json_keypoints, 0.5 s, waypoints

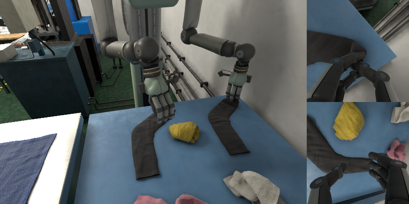R 525 -126 982, 37 6 -93, 92 14 37, 50, tips 0 -35 145, 23 32 146, 0 33 147, -23 33 146. L 421 318 880, 8 1 -100, -54 84 -4, 0, tips 0 1 142, 23 7 141, 0 -14 148, -23 10 141. Base. Camera 923 -273 1378, -75 23 -62, 31 95 -2
{"right": {"points": [480.6, -132.9, 1093.1, 492.6, -130.6, 968.8, 556.5, -120.6, 994.6], "thumb": [0.0, -34.5, 145.3], "index": [23.0, 32.3, 146.3], "middle": [0.0, 32.8, 146.6], "ring": [-23.0, 33.3, 146.4]}, "left": {"points": [410.9, 316.1, 1000.0, 415.6, 325.9, 880.1, 426.4, 309.2, 880.8], "thumb": [0.0, 1.1, 142.3], "index": [23.0, 7.3, 141.0], "middle": [0.0, -14.4, 148.3], "ring": [-23.0, 9.9, 141.0]}, "base": [0.0, 0.0, 0.000]}

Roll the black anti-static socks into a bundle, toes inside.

{"right": {"points": [480.8, -132.9, 1092.9, 492.6, -130.5, 968.5, 556.8, -120.5, 994.5], "thumb": [0.0, -35.0, 145.0], "index": [23.0, 33.0, 146.2], "middle": [0.0, 33.0, 146.4], "ring": [-23.0, 33.4, 146.3]}, "left": {"points": [407.4, 306.3, 1022.0, 419.5, 318.4, 902.8, 431.1, 301.5, 904.0], "thumb": [0.0, -15.8, 131.2], "index": [23.0, 8.3, 141.0], "middle": [0.0, 6.7, 140.3], "ring": [-23.0, 10.9, 141.0]}}
